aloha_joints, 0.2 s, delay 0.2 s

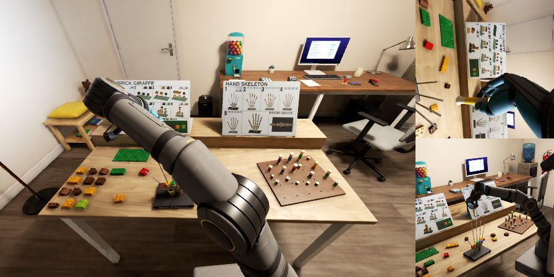R joints -50 24 0 53 -45 85 19, 467 266 1117, 15 -54 -83, 96 27 0, 7, tips 13 29 104, 20 49 105, 5 48 105. Torso joints 430. Base. Camera 25 153 1415, 78 -6 -62, -7 -100 0
[-0.868, 0.416, -0.006, 0.928, -0.788, 1.475, 0.326, 0.09, 0.013, 0.029, 0.104, 0.020, 0.049, 0.105, 0.005, 0.048, 0.105, 0.430, 0.000, 0.000, 0.000]

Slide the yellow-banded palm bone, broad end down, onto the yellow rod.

[-0.952, 0.563, 0.011, 0.763, -0.815, 1.536, 0.357, 0.00, 0.013, 0.034, 0.103, 0.019, 0.046, 0.104, 0.005, 0.046, 0.104, 0.430, 0.000, 0.000, 0.000]
